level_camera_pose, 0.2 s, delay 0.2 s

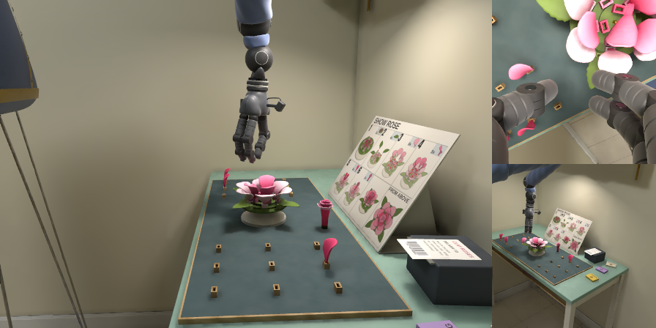R 17 197 955, -8 100 -1, -53 -5 -85, 34, tips 0 -29 177, 15 28 178, -15 28 178. Base. Camera 1174, 0 23 97, 100 2 0
R504549489492600499447495415034t500500500i500500500m500500500 B500500500

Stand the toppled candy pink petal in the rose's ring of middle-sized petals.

R505549482497600491511492401034i500499500
